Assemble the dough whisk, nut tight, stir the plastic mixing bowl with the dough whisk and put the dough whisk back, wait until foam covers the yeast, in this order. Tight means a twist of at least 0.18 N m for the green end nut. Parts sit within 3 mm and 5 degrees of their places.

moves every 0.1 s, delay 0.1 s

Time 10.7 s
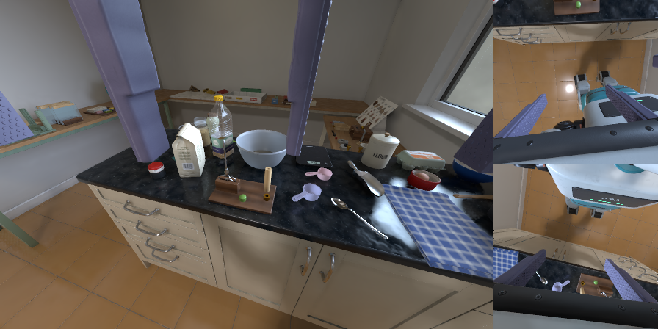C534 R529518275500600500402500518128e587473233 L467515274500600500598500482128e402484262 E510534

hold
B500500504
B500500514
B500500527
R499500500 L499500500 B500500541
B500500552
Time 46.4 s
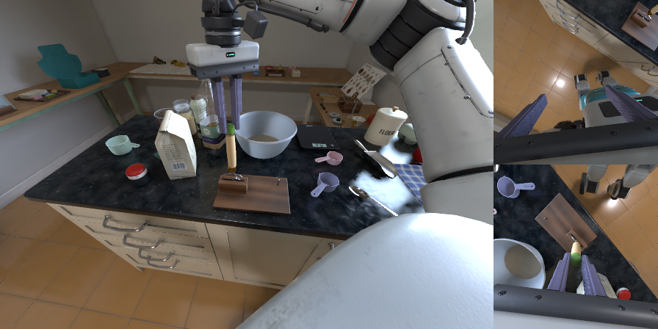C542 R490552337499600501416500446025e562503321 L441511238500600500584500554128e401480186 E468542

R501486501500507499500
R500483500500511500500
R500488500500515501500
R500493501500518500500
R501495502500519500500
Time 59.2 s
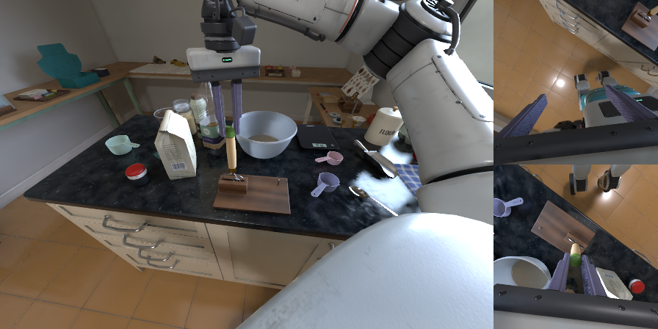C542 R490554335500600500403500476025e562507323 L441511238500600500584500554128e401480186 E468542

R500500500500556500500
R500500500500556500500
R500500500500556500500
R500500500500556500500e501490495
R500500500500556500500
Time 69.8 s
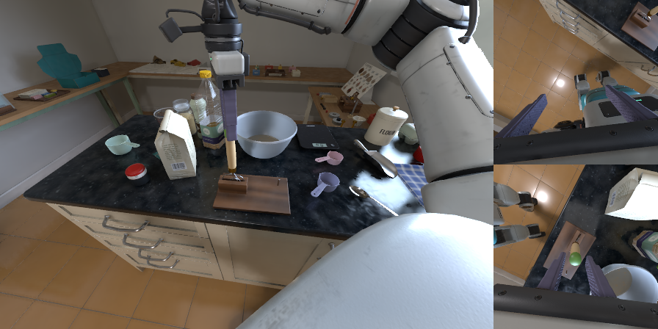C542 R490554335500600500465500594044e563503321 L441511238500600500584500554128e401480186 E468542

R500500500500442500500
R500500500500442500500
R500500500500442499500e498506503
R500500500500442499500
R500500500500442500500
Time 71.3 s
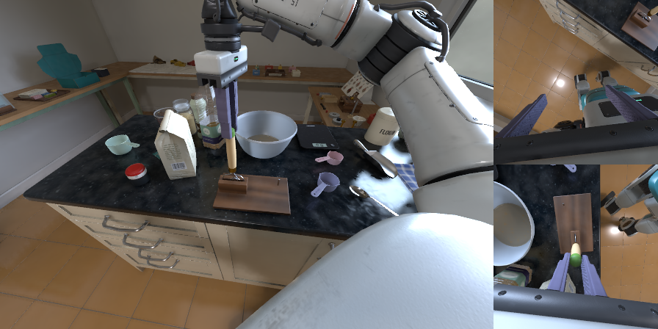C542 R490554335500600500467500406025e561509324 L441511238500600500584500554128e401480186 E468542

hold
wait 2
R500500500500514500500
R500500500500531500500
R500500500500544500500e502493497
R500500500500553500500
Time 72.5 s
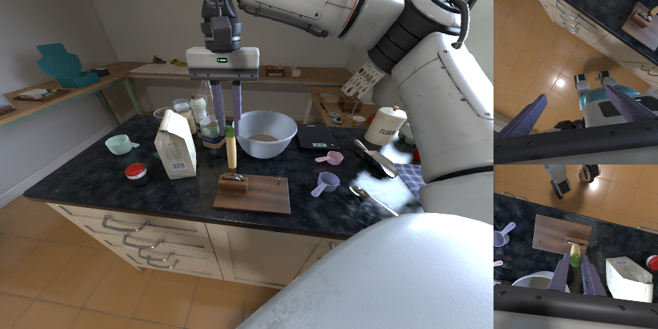C542 R490554335500600500401500514025e562505322 L441511238500600500584500554128e401480186 E468542

R500500501500558500500
R500500500500558500500
R500500500500557500500e502490494
R500500500500557501500
R500500500501558501500
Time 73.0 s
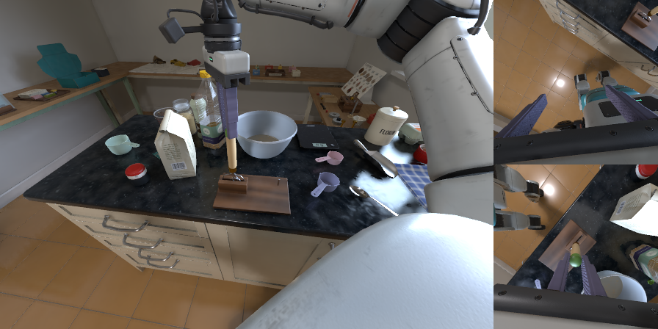C542 R491554335500600500466500594025e562500319 L441511238500600500584500554128e401480186 E468542

R500500500501558500500
R500500501500558500500e500488493
R500500501500558500500
R500500500501558500500
R500500500501558500500
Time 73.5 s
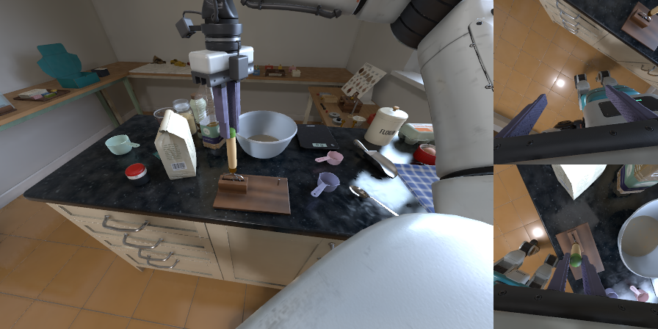C542 R490554335500600499567501574025e563495316 L441511238500600500584500554128e401480186 E468542

R500500501501558500500e498487491
R500500500500558499500
R500500500500558499500
R501500500500558500500
R501500500500558500500e499495496
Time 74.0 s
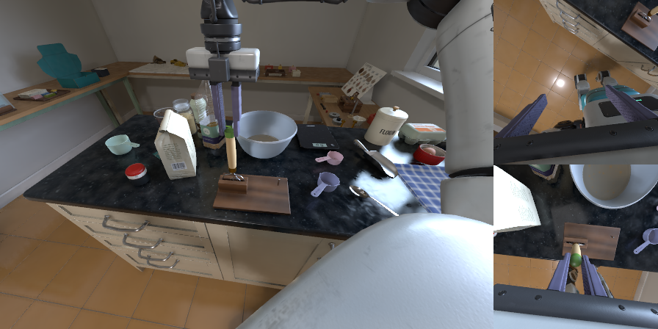C542 R490554335500600500597500474025e562489312 L441511238500600500584500554128e401480186 E468542

R500500500500557500500e499500500
R500500500500556500500
R500500500500548500500
R500500500500538500519
R500500500500523500500
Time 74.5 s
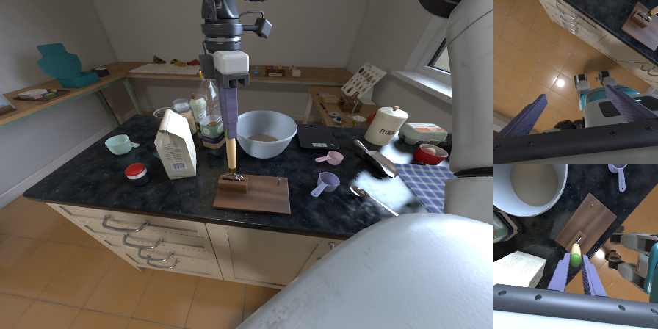C542 R491554335500600500533500405025e562486310 L441511238500600500584500554128e401480186 E468542

hold
R500500500500489500500
R500500500500472500500
R500500501500457500500
R500500500500447500500
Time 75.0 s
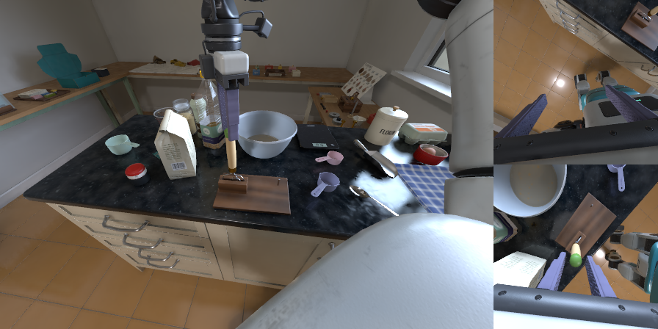C542 R490554335500600500546500411044e562487310 L441511238500600500584500554128e401480186 E468542

R500500500501443500500
R500500500501442500500
R500500500500442500500
R500501500500442499500
R500501500500443500500e500508506
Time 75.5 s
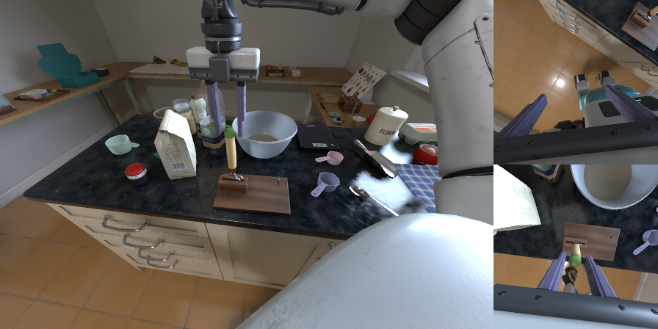C542 R490554335500600500600500498044e563494315 L441511238500600500584500554128e401480186 E468542

R500500500500443500500
R500499500500442500500
R500500500500442500500
R500500500500442500500e500508504
R500500500500442500500
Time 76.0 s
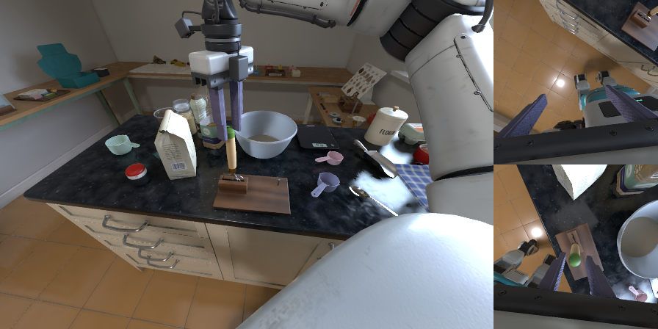C542 R491554335500600500549500587044e563499319 L441511238500600500584500554128e401480186 E468542

R500500500500443500500
R500501500500443500500
R500501500500442500500e498506504
R500500500500442499500
R500499500500442500500
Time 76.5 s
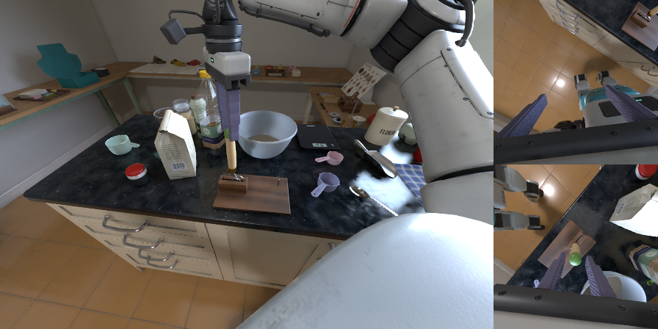C542 R491555335500600500437500578044e562505322 L441511238500600500584500554128e401480186 E468542

R500500500500442500500
R500500500500442500500e498505502
R500500500500442499500
R500500500500443500500e499502501
R500501500500443500500e502498499
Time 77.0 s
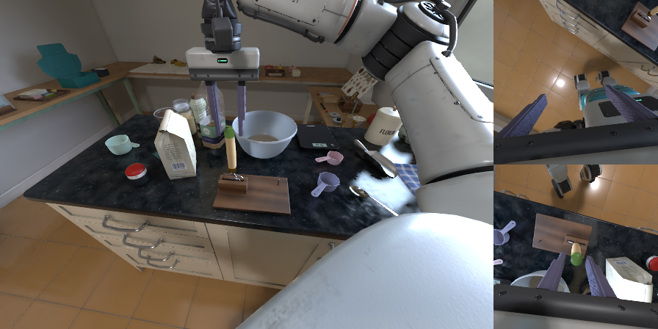C542 R491554335500600500400500491044e562508323 L441511238500600500584500554128e401480186 E468542

R500500500500442500500
R500499499500443500500
R500500500500452500500
R500501501501463500460
R500500500500477500460e499500500
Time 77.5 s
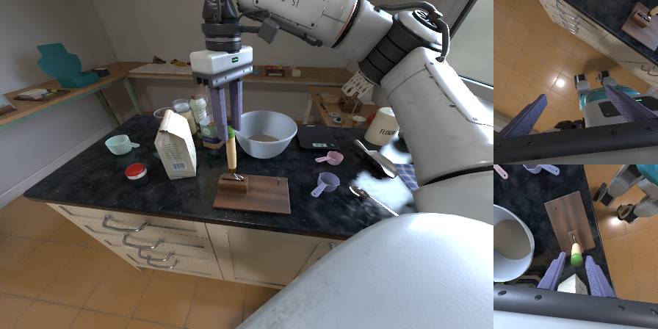C542 R491554335500600500452500412044e562510324 L441511238500600500584500554128e401480186 E468542

R500500500500490500460
R500500500500497500500
R500500500500499500462
hold
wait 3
R500500500500513500500
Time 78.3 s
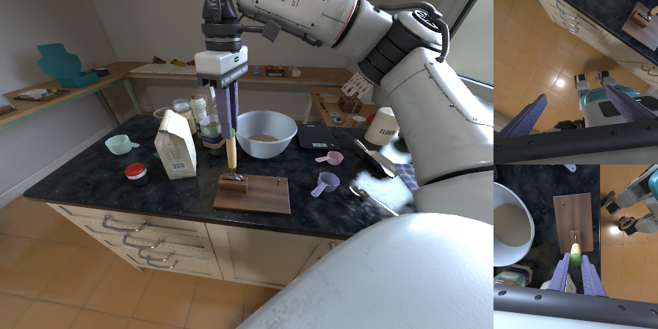C542 R491554335500600500466500406025e561510324 L441511238500600500584500554128e401480186 E468542

R500500500500527500500
R500500500500539500500
R500500500500547500500e501492497
R500500500500550500500
R500500500500551500500
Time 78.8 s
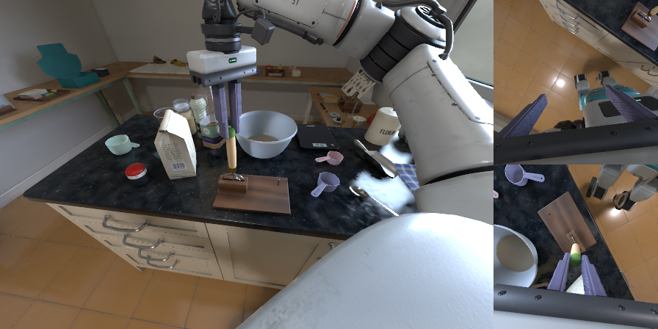C542 R491554335500600500422500437025e562508323 L441511238500600500584500554128e401480186 E468542

R500500500500551500500
R500500500500551500500e501492496
R500500500500551500500
R500500500501551500500
R500500500501551500500
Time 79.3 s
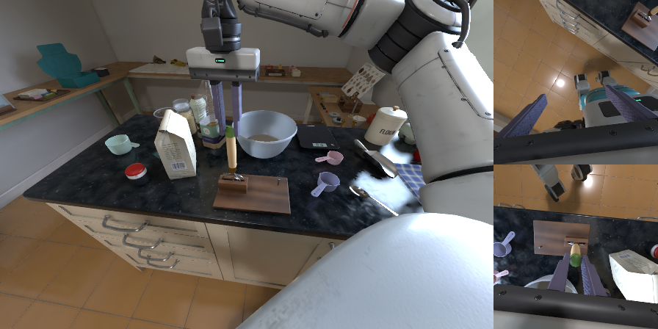C542 R491554335500600500404500527025e562504322 L441511238500600500584500554128e401480186 E468542

R500500500500551500500e501491496
R500500500500551501500
R500500500500551500500
R500500501500551500500e501491495
R500500501501551500500
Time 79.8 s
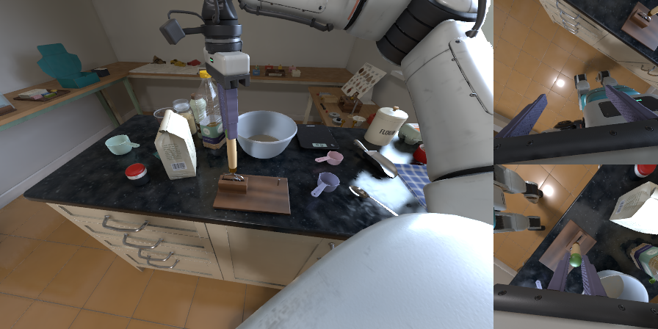C542 R491555335500600500467500594025e563501320 L441511238500600500584500554128e401480186 E468542

R500500500501551500500
R500500500501551500500
R500500501501551500500e501490493
R500500501501551500500
R500500501501551500500
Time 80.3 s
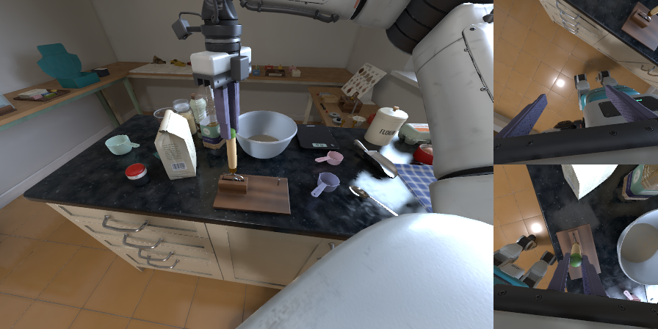C542 R490554334500600499558500581025e563496317 L441511238500600500584500554128e401480186 E468542

R500500500501551500500
R500500500500551500500e498488492
R500500500500551500500
R500500500500551499500
R500500500500551499500
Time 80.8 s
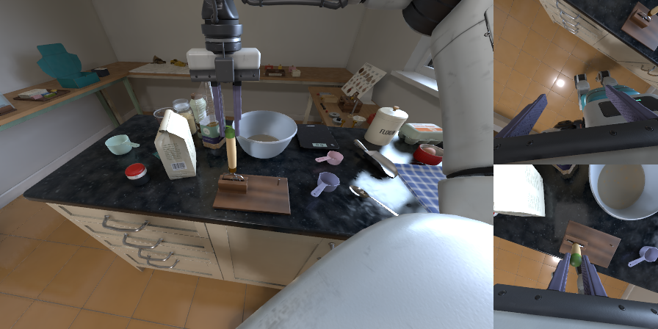C542 R490554335500600500600500499025e563490313 L441511238500600500584500554128e401480186 E468542

R500500500500552500500e499495496
R500500500500551500500
R500500500500551500500e500500500
R500500500500550500500
R500500500500543500500
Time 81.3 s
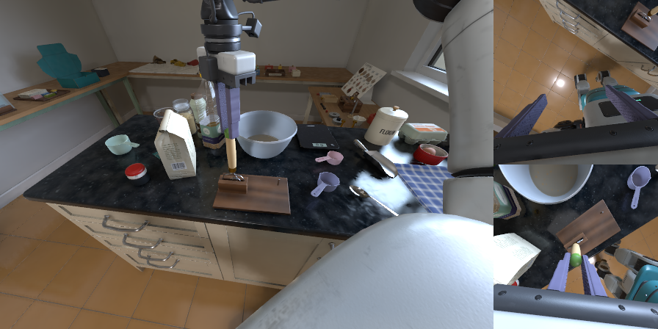C542 R490554335500600500557500418025e562488311 L441511238500600500584500554128e401480186 E468542

R500500500500533500500
R500500500500519500500
hold
hold
R500500500500502500519
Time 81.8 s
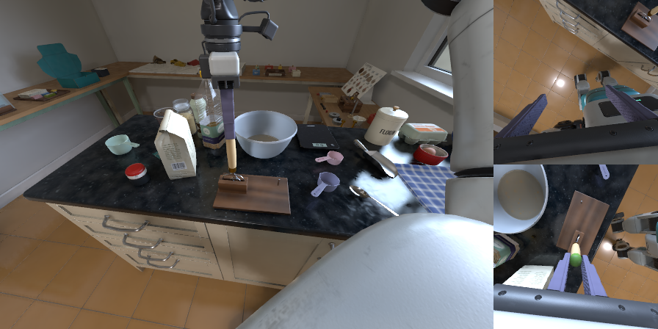C542 R490554335500600500512500401025e561486310 L441511238500600500584500554128e401480186 E468542

R500500500500501500500
R500500500500489500500
R500500500500473500500
R501500500500459500500
R501500501500449500500
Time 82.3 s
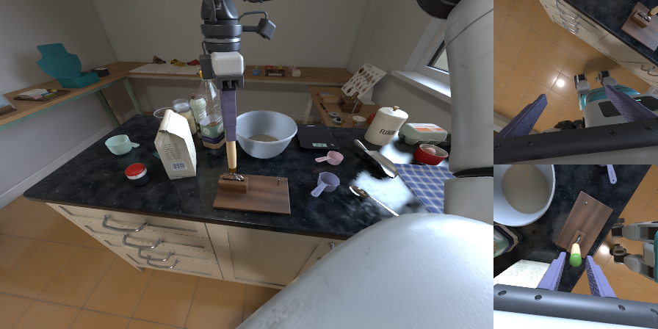C542 R490555335500600500530500405044e562487311 L441511238500600500584500554128e401480186 E468542

R500500500500445499500
R500500500500445500500
R499500500500444500500
R500500500500444500500e501508506
R500500500500444500500
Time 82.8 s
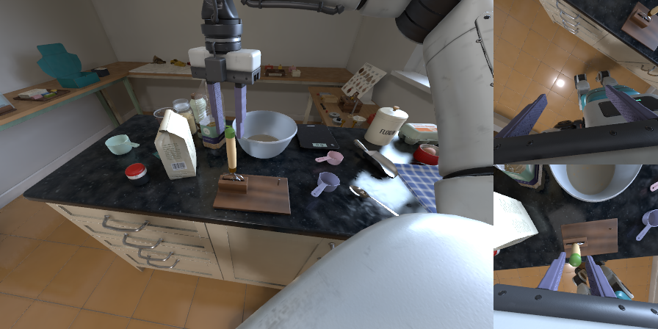C542 R490554335500600500597500474044e563494316 L441511238500600500584500554128e401480186 E468542

R500500500500444500500
R500501500500445500500
R500500500500446500500e500508504
R500500500500453500500
R500500500500464500460
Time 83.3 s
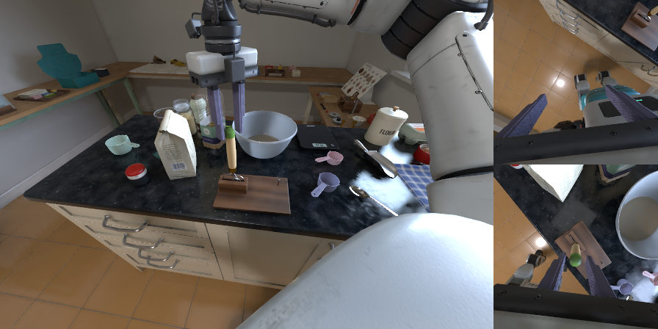C542 R491555335500600500571500570044e563499319 L441511238500600500584500554128e401480186 E468542

R500500500500478500460
R500500500500490500460
R500500500500497500500
R500500500500499500475
hold
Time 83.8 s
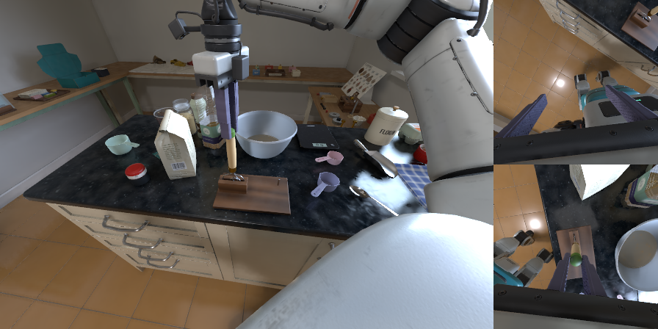C542 R490554335500600500541500591025e563501320 L441511238500600500584500554128e401480186 E468542

hold
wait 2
R500500500500513500500
R500500500500527500500
R500500500500539500500e501492496
R500500500500497500500
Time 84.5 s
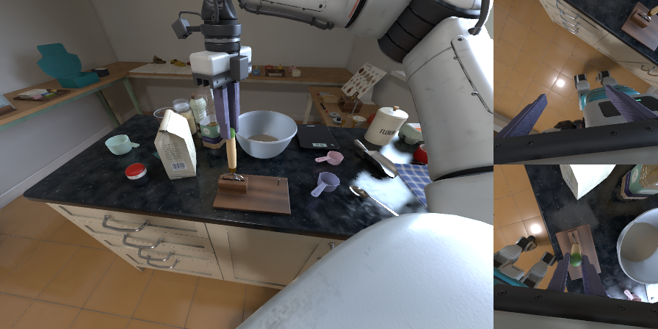C542 R490554335500600500556500583026e563500319 L441511238500600500584500554128e401480186 E468542

hold
hold
hold
hold
R500500500500509500500
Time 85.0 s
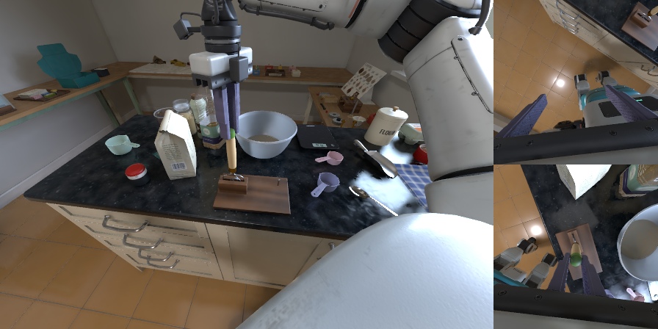C542 R490555335500600500555500584025e563500319 L441511238500600500584500554128e401480186 E468542

R500500500500519500500
R500500500500528500500
R500500501500535500500
R500500501500537500500
R500500500500537500500
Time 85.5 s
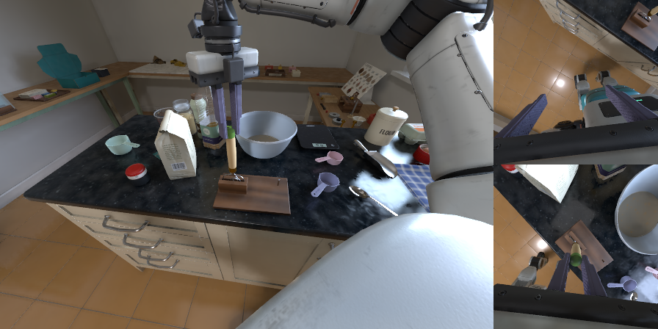C542 R490555335500600500586500552026e563499319 L441511238500600500584500554128e401480186 E468542

R500500500500532500500
R500500500500525500500e500494495
R500500500500514500500
hold
hold
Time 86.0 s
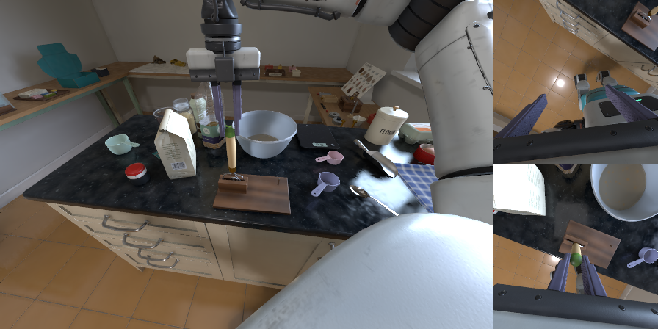C542 R490554335500600500599500511025e563496317 L441511238500600500584500554128e401480186 E468542

R500500501500501500500
R500500501501501500523
hold
R500503500500501500500
R500514500500504500500
R500526500500508500500
